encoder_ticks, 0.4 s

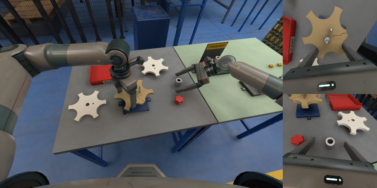R joints 56 55 -66 91 -66 55 -64, 634 -225 887, 13 76 -64, 99 -17 0, 128. L joints 81 28 -84 122 -97 95 44, 475 73 944, 0 0 -100, -76 -64 0, 104. Torso joints 723. Base. Head 0 53. Camera 130 -1 1439, 60 0 -80, 0 -100 0
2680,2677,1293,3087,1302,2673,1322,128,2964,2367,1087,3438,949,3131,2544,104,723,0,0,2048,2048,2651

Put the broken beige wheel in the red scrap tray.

2699,2685,1295,3106,1298,2682,1351,128,2983,2365,1101,3441,975,3143,2549,94,723,0,0,2048,2048,2649
